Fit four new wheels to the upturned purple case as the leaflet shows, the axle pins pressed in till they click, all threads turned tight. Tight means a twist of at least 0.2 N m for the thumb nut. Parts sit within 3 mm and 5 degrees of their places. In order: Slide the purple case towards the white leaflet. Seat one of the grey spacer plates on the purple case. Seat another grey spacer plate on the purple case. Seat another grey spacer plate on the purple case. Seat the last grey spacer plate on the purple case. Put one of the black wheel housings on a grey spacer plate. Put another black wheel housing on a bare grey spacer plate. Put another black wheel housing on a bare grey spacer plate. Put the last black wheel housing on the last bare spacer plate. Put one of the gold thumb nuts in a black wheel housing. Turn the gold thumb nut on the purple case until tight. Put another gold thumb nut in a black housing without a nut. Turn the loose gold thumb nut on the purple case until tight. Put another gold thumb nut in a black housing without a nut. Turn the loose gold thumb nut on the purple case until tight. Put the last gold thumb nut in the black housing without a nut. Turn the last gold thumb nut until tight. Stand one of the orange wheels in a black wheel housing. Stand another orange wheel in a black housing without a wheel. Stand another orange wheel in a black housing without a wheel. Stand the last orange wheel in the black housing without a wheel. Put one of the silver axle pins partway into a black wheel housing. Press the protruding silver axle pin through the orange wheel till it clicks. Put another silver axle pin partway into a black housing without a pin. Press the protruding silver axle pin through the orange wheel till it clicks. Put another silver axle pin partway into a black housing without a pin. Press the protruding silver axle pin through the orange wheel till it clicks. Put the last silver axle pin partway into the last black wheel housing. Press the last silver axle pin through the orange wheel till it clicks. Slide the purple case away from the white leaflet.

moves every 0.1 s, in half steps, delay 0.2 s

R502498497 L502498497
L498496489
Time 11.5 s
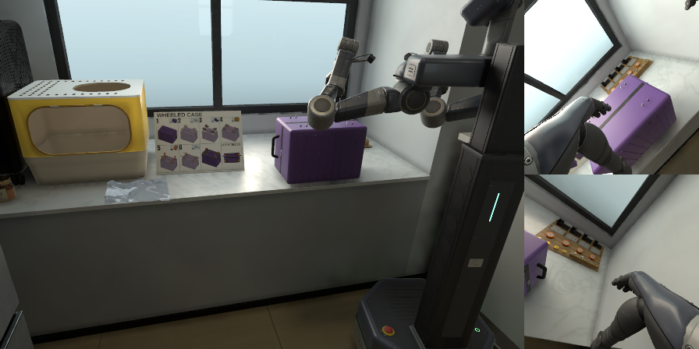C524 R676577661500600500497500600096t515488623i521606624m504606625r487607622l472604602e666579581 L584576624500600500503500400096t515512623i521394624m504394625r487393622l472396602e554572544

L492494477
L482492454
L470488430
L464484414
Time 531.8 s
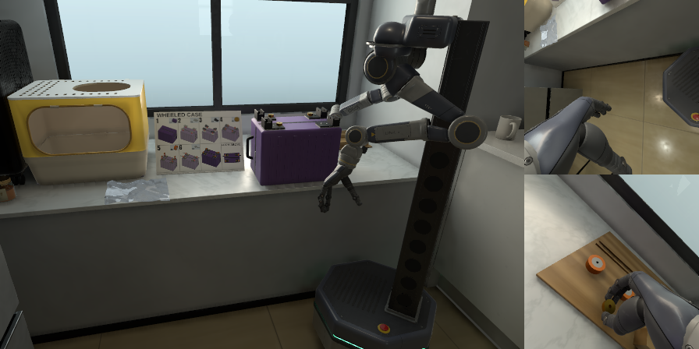C524 R591666738500600500462500592020t516530624i524564625m506565625r490542557l479540552e659576676 L572642512525586455579456458096t515512623i521394624m504394625r487393622l472396602e643568483

hold
hold
R498480499500498500500
R496458500500496500500
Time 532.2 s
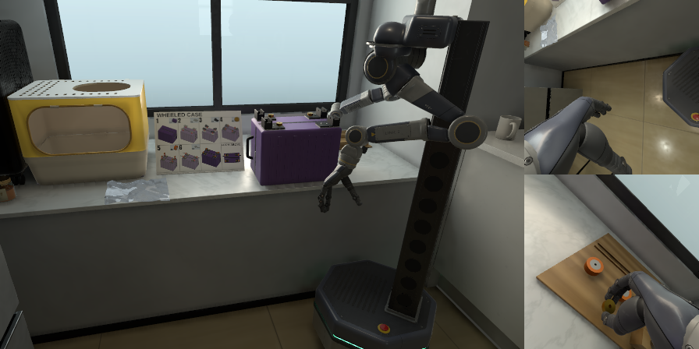C524 R590664738500600500462500592020t516530624i524564625m506565625r490543556l478541551e659576676 L572642512525586455579456458096t515512623i521394624m504394625r487393622l472396602e643568483

R488426497500494500500e524466517
R476402493500488500500e525452525
R465390488500480500500e517444529
R454392483498474499500e505442529
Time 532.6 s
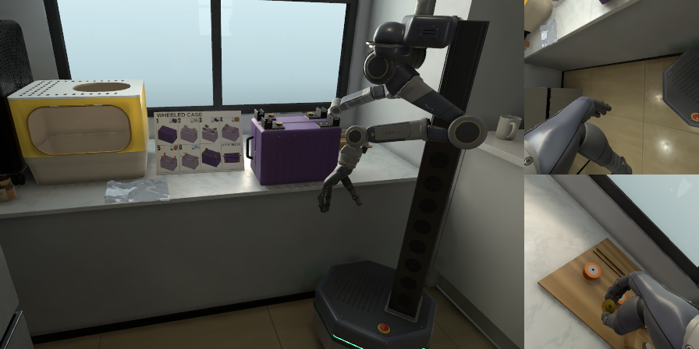C524 R588653738500600500458500591020t516530624i524564625m506565625r490543555l478541551e664569680 L572642512525586455579456458096t515512623i521394624m504394625r487393622l472396602e643568483

R441398478498466499500e494442529
R431404471500458500500e485442528
R427412462500454500500e478448524
R426420452500450500500e474456519
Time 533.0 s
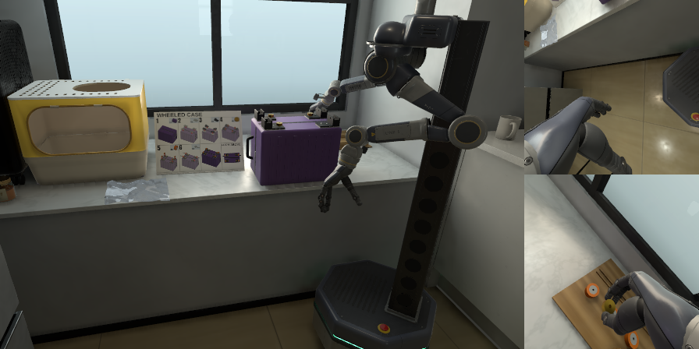C524 R577631734501600500439501579020t516530624i524564625m506565625r490543555l478541551e663557686 L572642512525586455579456458096t515512623i521394624m504394625r487393622l472396602e643568483

R430430443499446502500e474466515
R437438435499442502500e475474510
R446446427500442500500
R455452421500442500500
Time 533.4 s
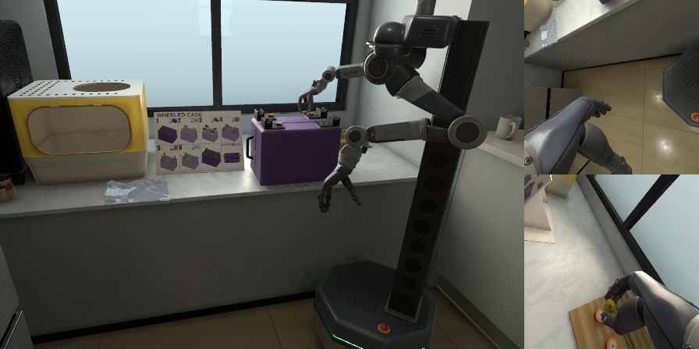C524 R561614723500600500414501550020t516530624i524564625m506565625r490543555l478541551e657549690 L572642512525586455579456458096t515512623i521394624m504394625r487393622l472396602e643568483

R464458414500440500500
R474462409500440500500e482498503
R484468403500440500500e487498502
R494470400499440502500e488502500
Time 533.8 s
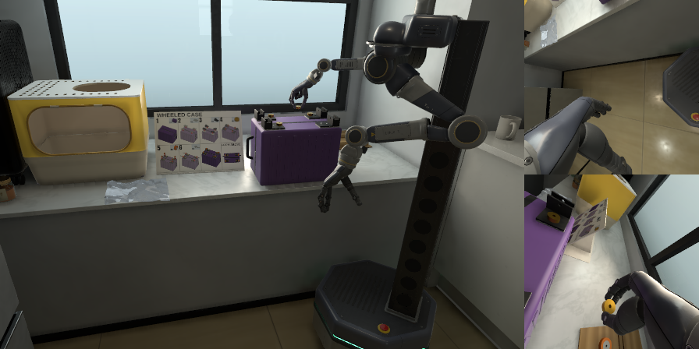C524 R552604706501600500400501508020t516530624i524564625m506565625r490543555l478541551e653547690 L572642512525586455579456458096t515512623i521394624m504394625r487393622l472396602e643568483

R504474399499442502500e491504499
R514480398500442500500e491506499
R523484397500442500500e491506499
R532484395498442499500e496504500
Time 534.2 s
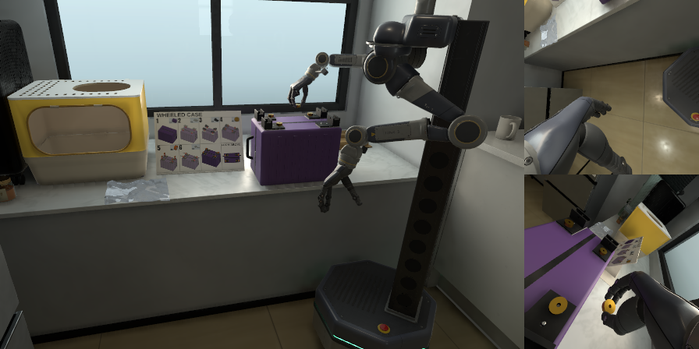C524 R551599684500600501407500464020t516530624i524564625m506565625r490543555l478541551e651548690 L572642512525586455579456458096t515512623i521394624m504394625r487393622l472396602e643568483

R541488396498444499500e494506499
R547490397500444500500e497508498
R555494400500444500500e497506498
R557498404500446500500e494506499
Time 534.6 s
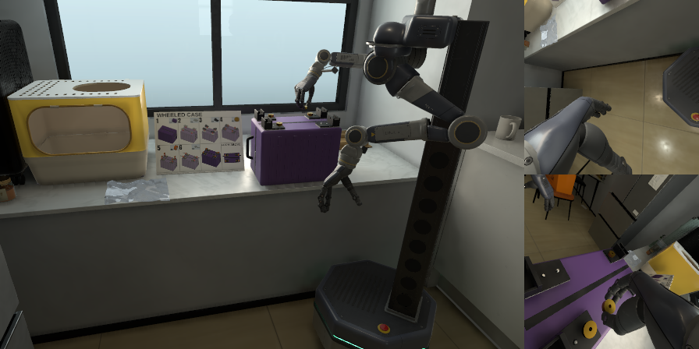C524 R559595659499600501435500424020t516530624i524564625m506565625r490543555l478541551e650549690 L572642512525586455579456458096t515512623i521394624m504394625r487393622l472396602e643568483

R553506418498454499500e494508499
R545514434499464497500
R530522460499478497500
R513526482500490500500
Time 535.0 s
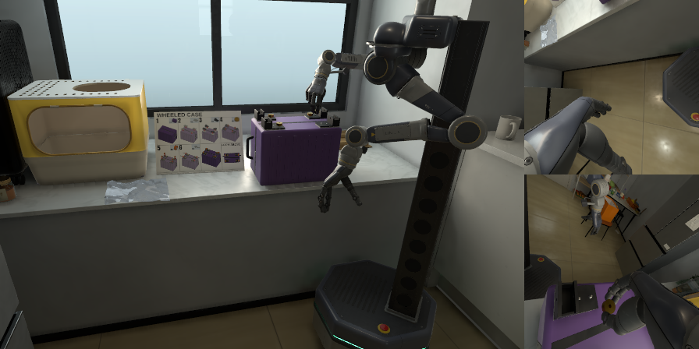C524 R569596643499600501462500407020t516530624i524564625m506565625r490543555l478541551e650551690 L572642512525586456579456458096t515512623i521394624m504394625r487393622l472396602e643568483

R506520494
R503512499
hold
hold
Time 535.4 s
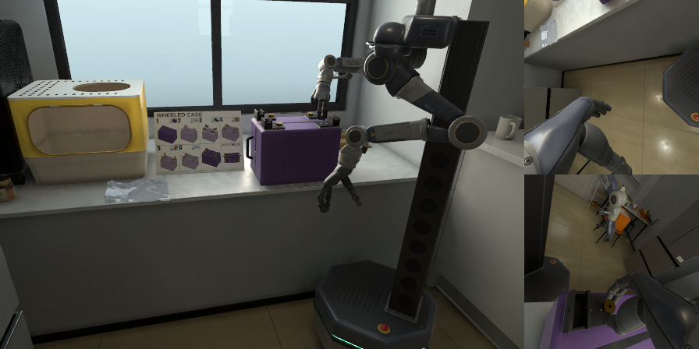C524 R572601639499600501469500405020t516530624i524564625m506565625r490543555l478541551e650553689 L572642512525586455579456458096t515512623i521394624m504394625r487393622l472396602e643568483

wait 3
R502502497
R502504497
R502506497
R501506498
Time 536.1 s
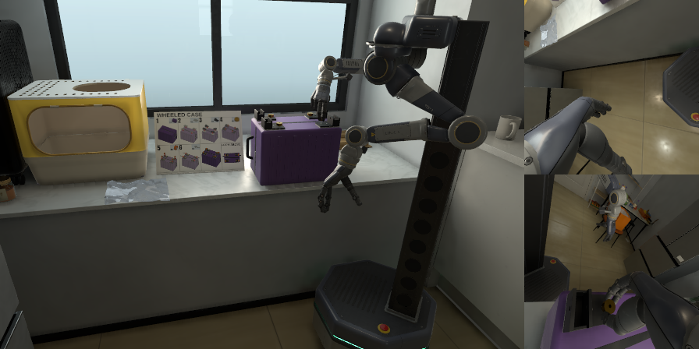C524 R572602639499600501469500405020t516530624i524564625m506565625r490543555l478541551e650554689 L572642512525586455579456458096t515512623i521394624m504394625r487393622l472396602e643568483

R501504498
R501502498
R501502498
R501502498
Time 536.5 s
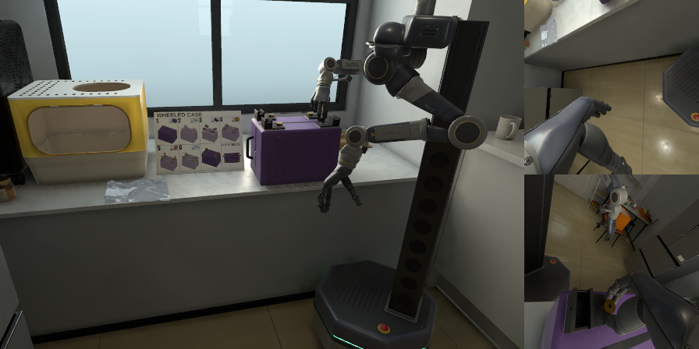C524 R572603639499600501469500405020t516530624i524564625m506565625r490543555l478541551e650554689 L572642512525586455579456458096t515512623i521394624m504394625r487393622l472396602e643568483

R501502498
R501502498
R501502498
Rt501512496i498494499m500495499
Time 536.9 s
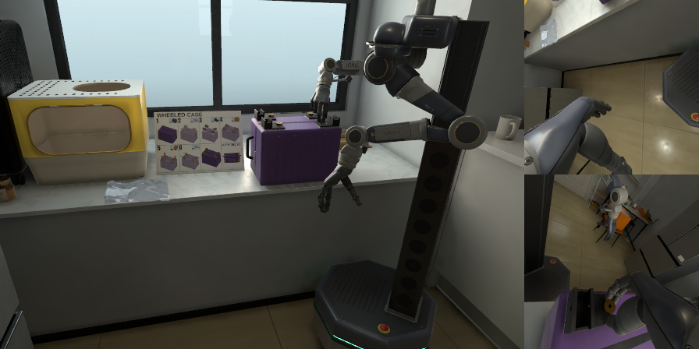C524 R572604639499600501469500405020t516530624i524564625m506565625r490543555l478541551e650555688 L572642512525586455579456458096t515512623i521394624m504394625r487393622l472396602e643568483

hold
hold
hold
R501500498
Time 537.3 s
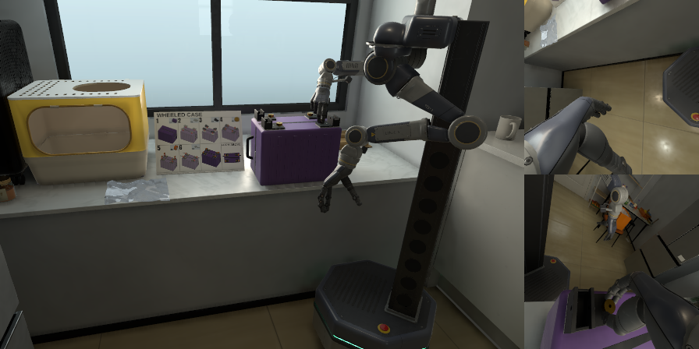C524 R572604639499600501469500405020t516530624i523565626m506565625r490543555l478541551e650555688 L572642512525586455579456458096t515512623i521394624m504394625r487393622l472396602e643568483

hold
R501502498
hold
hold
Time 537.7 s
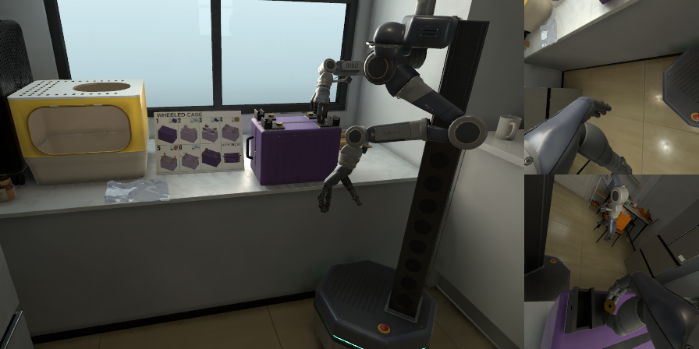C524 R572604639499600501469500405020t516530624i523565626m506565625r490543555l478541551e650555688 L572642512525586455579456458096t515512623i521394624m504394625r487393622l472396602e643568483

R501498498500508500500t500513497m500494498
R501500498500518500500t500514496i499493498
R501500498500532500500e526494500
R501500498500544500500t501513496i500494498
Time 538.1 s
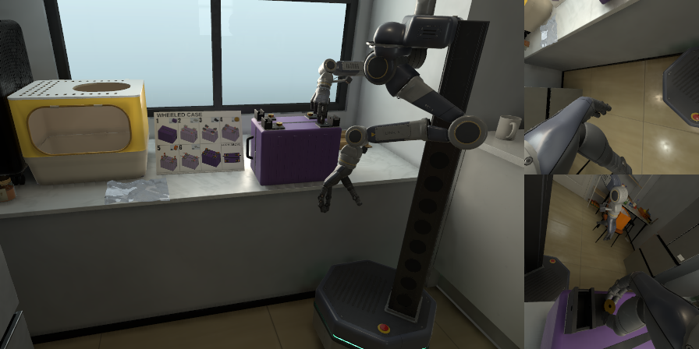C524 R572604639499600500463500407020t515530624i523564626m507565625r490543555l478541551e652556688 L572642512525586455579456458096t515512623i521394624m504394625r487393622l472396602e643568483

R501500498500548500500
R501500498500550500500t501511497i499495499m500495498
R501500498500552500500t501512497
R501500498500552500500
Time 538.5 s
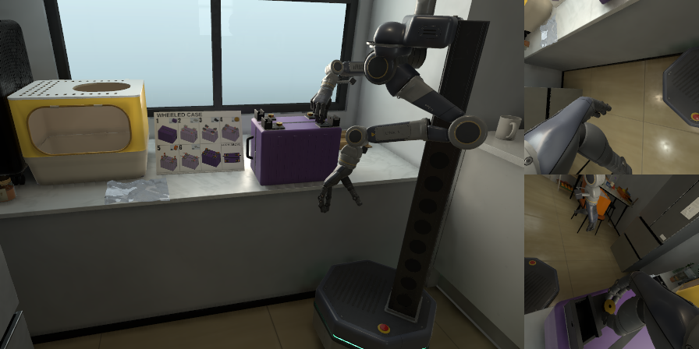C524 R572604639500600500437500422020t515530624i524564625m507565625r490543555l478541551e659555687 L572642512525586455579456458096t515512623i521394624m504394625r487393622l472396602e643568483

R501500498501552498500i499495498e518496497
R501500498501554498500
R501500498500554500500
R501500498500552500500t502513496i499494498m499494497
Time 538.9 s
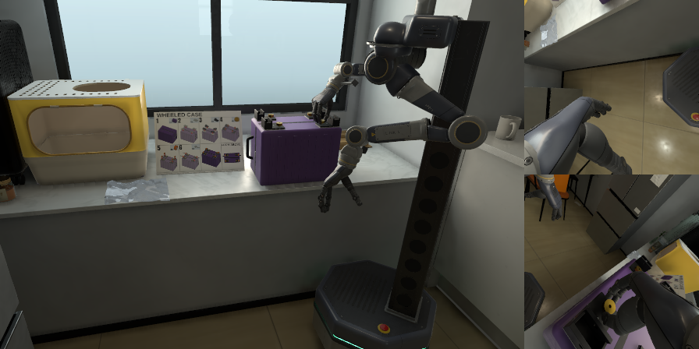C524 R572604639501600501410501457020t515530624i523564625m507565625r490543555l478541551e664555686 L572642512525586456579456458096t515512623i521394624m504394625r487393622l472396602e643568483

R501500498500552500500t502516495i499493498m499493497
R499500497500552500500t502517494i499492498m499492497
R499500497500552500500t502519494i499491498m500491497
R499498497502552501500t503519493i499491497
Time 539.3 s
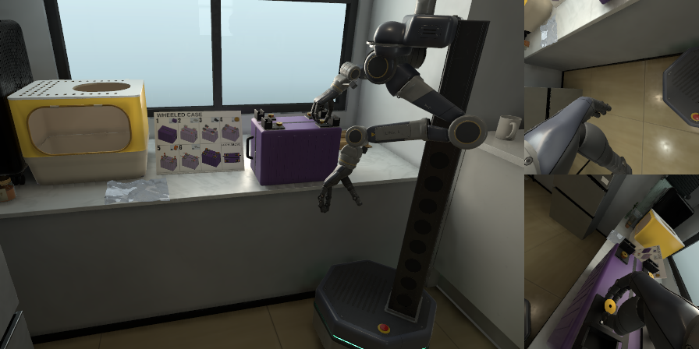C524 R572605639500600500401500490019t515530624i523564625m506565625r490543555l478541551e664564682 L572642512525586456579456458096t515512623i521394624m504394625r487393622l472396602e643568483

R499500497501554498500e456542484
R499500497501554498500t503518494
R499500497501552498500i498492498
R499500497500548500500
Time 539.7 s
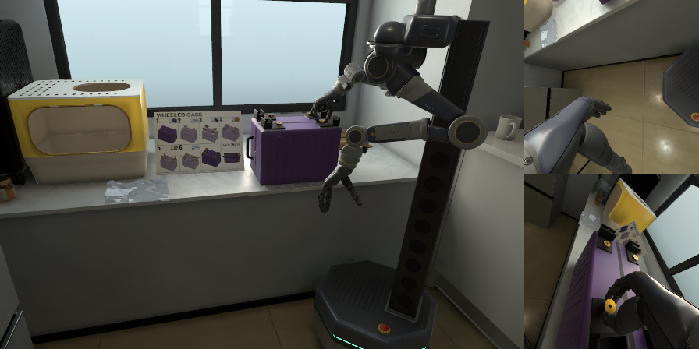C524 R572605638500600500404500530019t515531624i524564625m506565625r490543555l478541551e655574678 L572642512525586456579456458096t515512623i521394624m504394625r487393622l472396602e643568483

R501500498500538500500
R501500498501526498500
R501500498501514498500
Rt502517494
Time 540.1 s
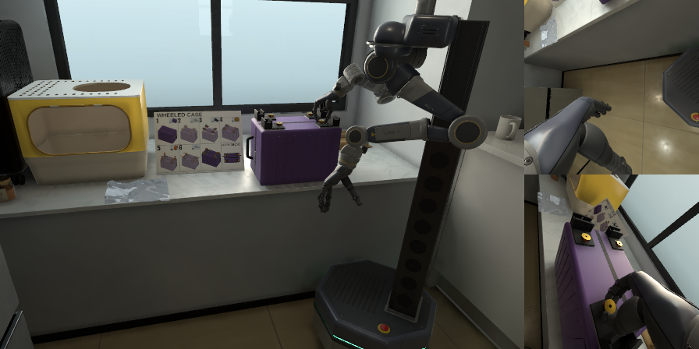C524 R572604638500600500420500560019t516531624i523564625m506565625r490543555l478541551e647580674 L572642512525586456579456458096t515512623i521394624m504394625r487393622l472396602e643568483

Rt502517495
Rm499492497
Rt502516495
hold
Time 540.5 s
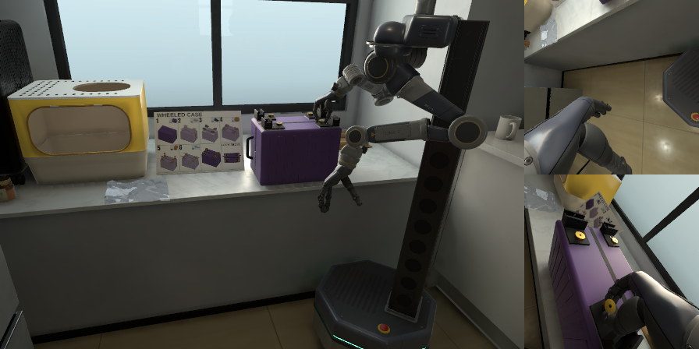C524 R572605638500600500421500561019t516531624i523564625m506565625r490543555l478541551e646581673 L572642512525586455579456458096t515512623i521394624m504394625r487393622l472396602e643568483

hold
R503502499
hold
hold
Rt501513496i499494498m500494498
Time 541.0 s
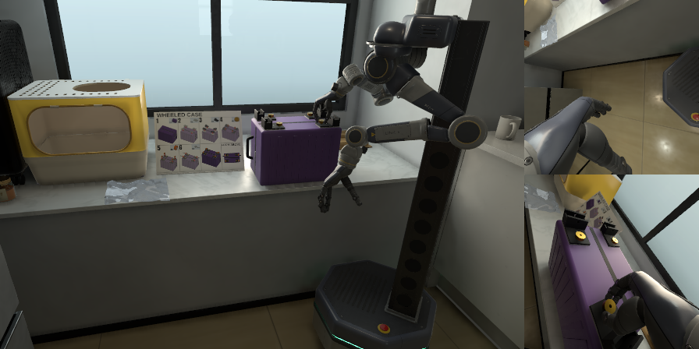C524 R572605638500600500421500561019t516531624i523564625m505565625r490543555l478541551e646581673 L572642512525586456579456458096t515512623i521394624m504394625r487393622l472396602e643568483

R501500498500498500500t500504499i500498499m500498499
R501498498500490500500t500499500i500501500m500501500
R500496500500478500500t500498500i500502500m500502500e519480519
R500494500500454500500t500497500i500503500m500503500
R500492500500432500500
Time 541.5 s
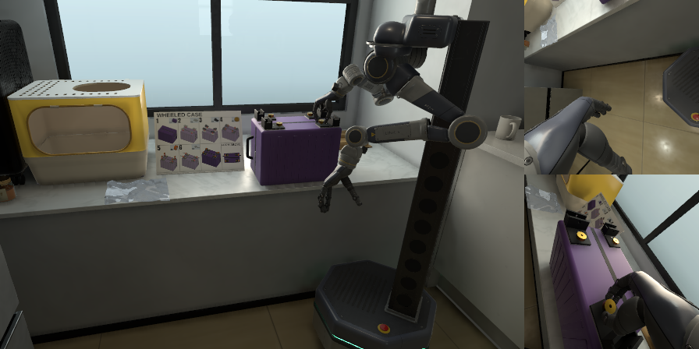C524 R572604638501600500418500557022t516529624i523566625m505566625r490543555l478541551e648579675 L572642512525586456579456458096t515512623i521394624m504394625r487393622l472396602e643568483

R503492499500418500500m500501500
R503494499500410500500m500499500
R500496500498410499500t500499500m500499500r500499502l500499501
R499496502497416501500m501500500r500498506l501498505
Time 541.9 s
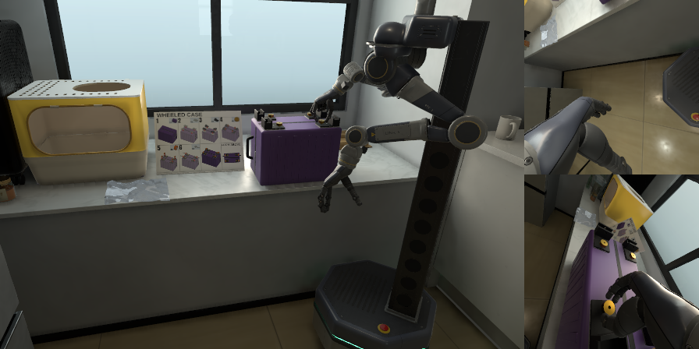C524 R572603638501600501400501508027t516527624i523568625m505568625r490543555l478541551e661565682 L572642512525586456579456458096t515512623i521394624m504394625r487393622l472396602e643568483

R499496502498420503500
R499500502499420502500t499499500
R500502500499416502500m500501500r500500502l500500502
R503504499497410501500r500500502
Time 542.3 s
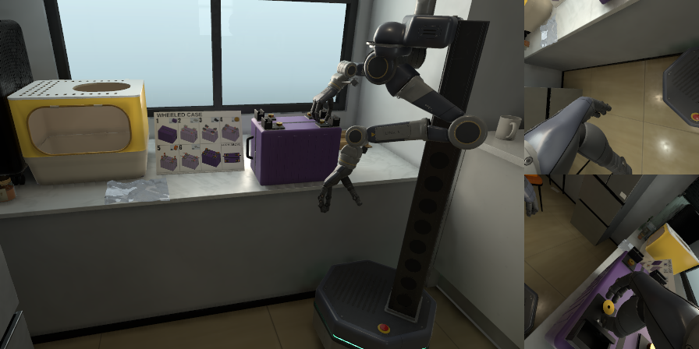C524 R572603639500600502415501448027t516526624i523568625m506568625r490541561l479539555e662553688 L572642512525586455579456458096t515512623i521394624m504394625r487393622l472396602e643568483

R503504499498408499500r500500502l500500502
R501502498500406500500r500500502
R501500498500406500500r500500502l500500502e412492502
R500498500500406500500r500500502
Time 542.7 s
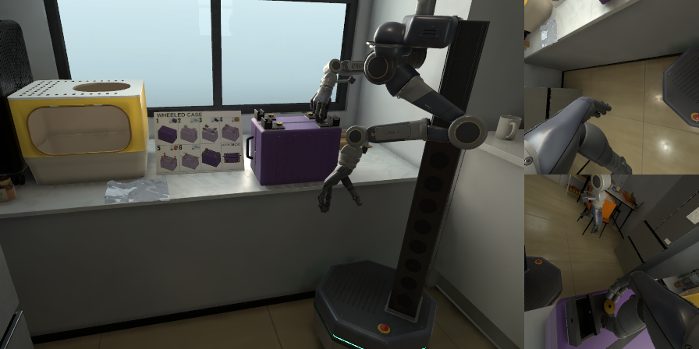C524 R572604639500600501466501406028t515525624i523568625m506569625r490541563l478539557e648554689 L572642512525586455579456458096t515512623i521394624m504394625r487393622l472396602e643568483

R498498499500408500500e406482492
R499500497500412500500l501500501
R501500498500428500500e430478488
R501498498500450500500
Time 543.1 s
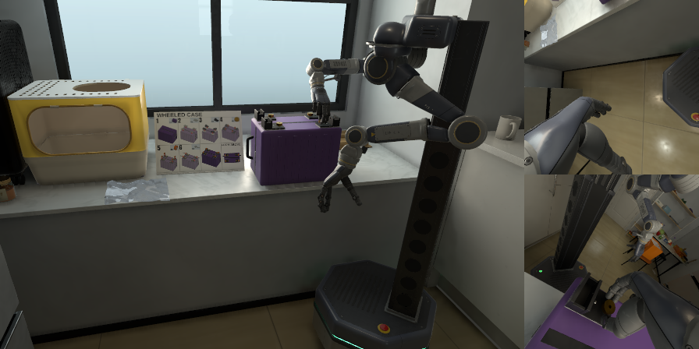C524 R572604639500600500534500406028t515525624i523568625m506569625r490541565l478539559e629550687 L572642512525586455579456458096t515512623i521394624m504394625r487393622l472396602e643568483

R501498498502474501500
hold
R502500501500500500500
hold
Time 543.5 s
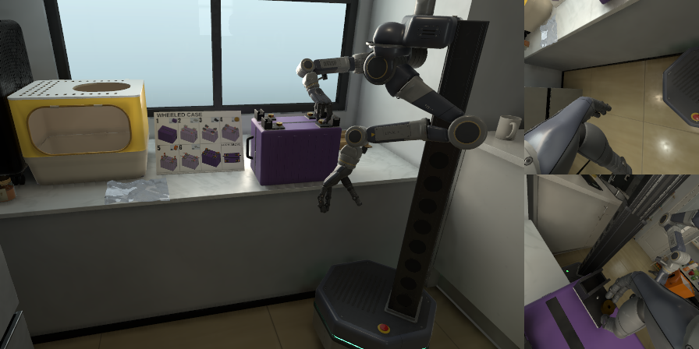C524 R572604639499600500562501422028t515525624i523568625m506569625r490541566l479539559e622548686 L572642512525586456579456458096t515512623i521394624m504394625r487393622l472396602e643568483

hold
R503500499500502500500t500503500i500497500m500497500
R503500499500504500500t500504500i500496500m500496500
R501500498500514500500i500496500m500496500
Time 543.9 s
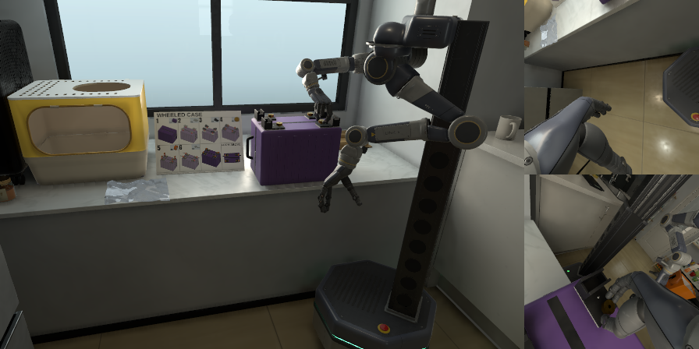C524 R572604639499600500562500421028t515525624i523568625m506569625r490541566l479539559e622548686 L572642512525586455579456458096t515512623i521394624m504394625r487393622l472396602e643568483

R501502498500524500500t500499500i500501500m500501500
R503502499502542501500t501507498i500497499m500497499r500500499l500500499
R503500499502558501500t502516495i499493498m500493497r500500497l500500497e558512512
R503498499500568500500t502521493i499490497m500490496
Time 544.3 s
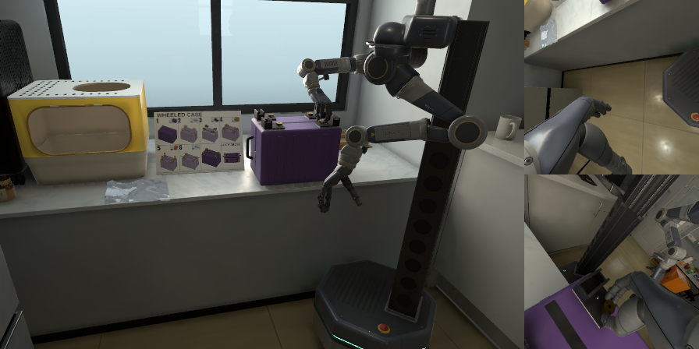C524 R572605639499600500546501411023t515528624i524565625m506566625r490541565l479539559e627550687 L572642512525586456579456458096t515512623i521394624m504394625r487393622l472396602e643568483

R504498498500570500500r500500497l501500497e572512509
R504498498499570502500t503519494i498490497m499490496r500500497l501501498
R502498497499570502500l501501498e573508503
R502498497500572500500r500500497l500500498
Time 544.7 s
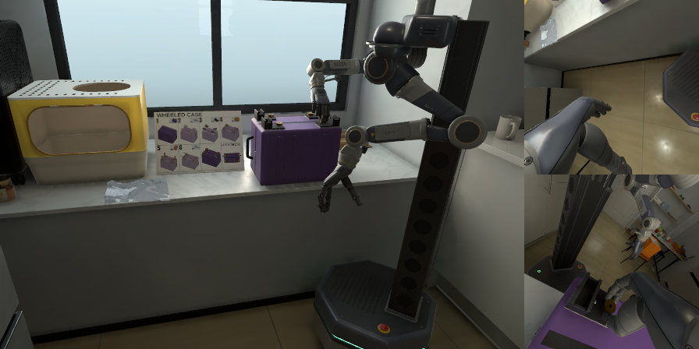C524 R572605639500600501502501400019t514531623i524564625m507565624r490541562l479539556e642553689 L572642512525586455579456458096t515512623i521394624m504394625r487393622l472396602e643568483

R501498498500572500500m500491497l500500498
R501498498500572500500e561500496
R501498498500570500500r500501498l500501498
R503500499500570500500e544488497
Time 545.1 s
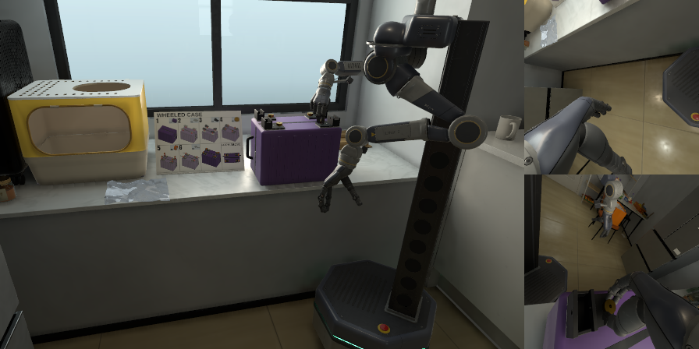C524 R572605639500600501450501413019t515531623i523564625m506565624r490540559l479540553e656554688 L572642512525586456579456458096t515512623i521394624m504394625r487393622l472396602e643568483

R504500498500572500500
R502500497500572500500r499501499l500501499
R502500497500572500500
R502500497500572500500
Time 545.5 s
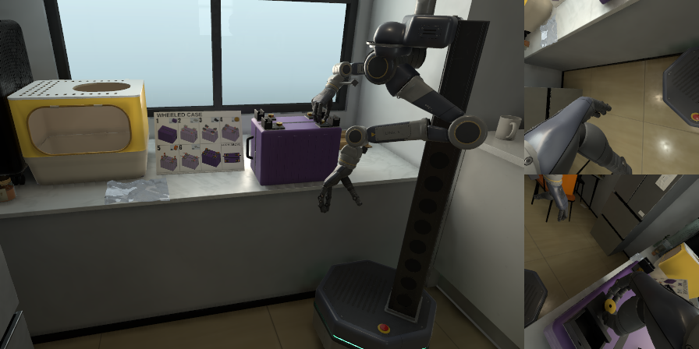C524 R572605639500600501413501451019t515531623i523564625m506565625r490541557l479541552e664553687 L572642512525586456579456458096t515512623i521394624m504394625r487393622l472396602e643568483

R501500498500572500500m500490496r500501499
R501500498501572498500
R501500498501572498500
R501500498501572498500
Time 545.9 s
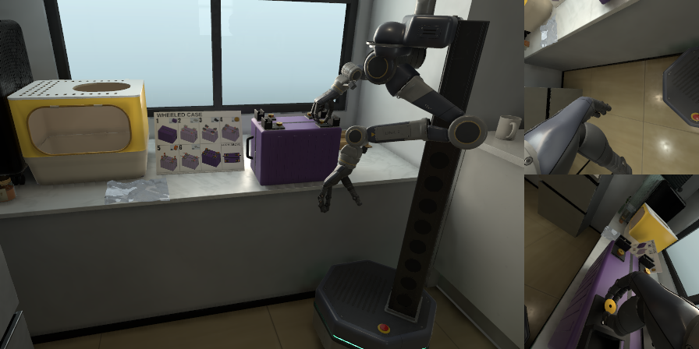C524 R572605639500600500400500502019t515531623i523564625m506565625r490542556l478542551e661566682 L572642512525586455579456458096t515512623i521394624m504394625r487393622l472396602e643568483

R501500498501570498500
R501500498501556498500
R501500498501538498500
R503500499501518498500
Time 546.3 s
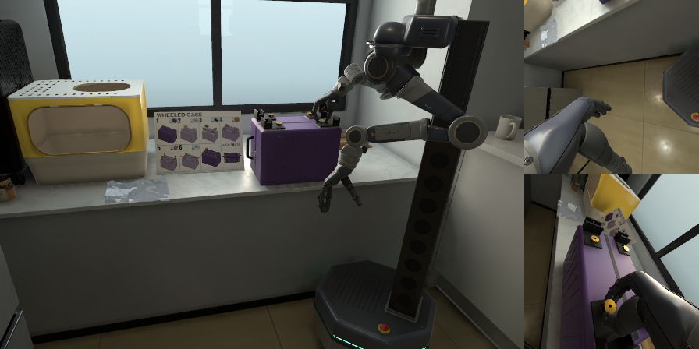C524 R572605638500600500414500551019t515531623i523564625m506565625r490543556l478542551e649578676 L572642512525586455579456458096t515512623i521394624m504394625r487393622l472396602e643568483

R503500499501506498500
hold
hold
Rt501510497i499495498m500495498
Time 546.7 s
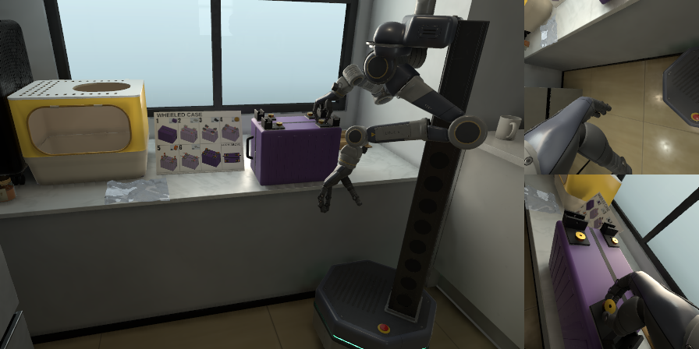C524 R572605638500600500421500562019t515531623i523564625m506565625r490543556l478542551e646580674 L572642512525586455579456458096t515512623i521394624m504394625r487393622l472396602e643568483

R503498499501496498500t500499500i500499500m500499500
R503496499501490498500t500498500i500501500m500501500
R501494498500480500500t500497500i500503500m500503500e518480516
R501492498500454500500
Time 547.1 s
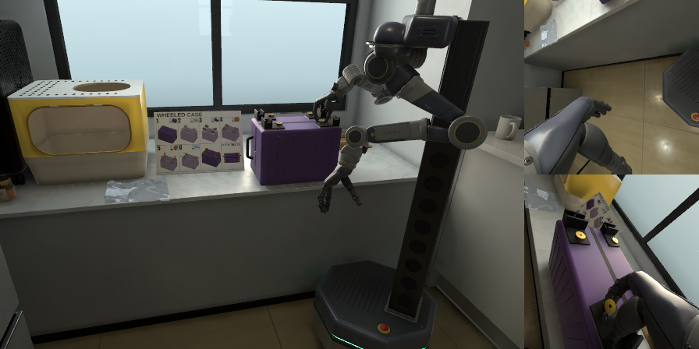C524 R572605638501600500420500560021t515529624i524565625m506566625r490543556l478542551e646579675 L572642512525586456579456458096t515512623i521394624m504394625r487393622l472396602e643568483

R501492498500430500500
R503494499500416500500i499500500
R502496501500410500500i500499500
R502496501497412501500t500499500i501500500r500500503l500499503
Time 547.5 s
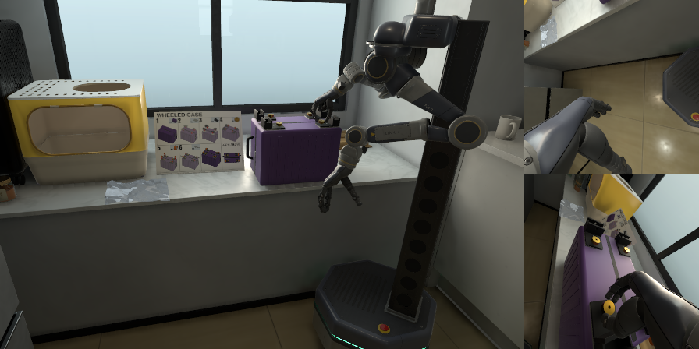C524 R572603638501600501403501524026t515527624i523568625m506568625r490543556l478542551e658568681 L572642512525586456579456458096t515512623i521394624m504394625r487393622l472396602e643568483

R500498500497416501500t500498500i501501500r500499504
R499498502499420502500r500497505l501498506
R499500502499420502500t500499501r500498505l500499503
R502502501497416501500r500499505l500500503
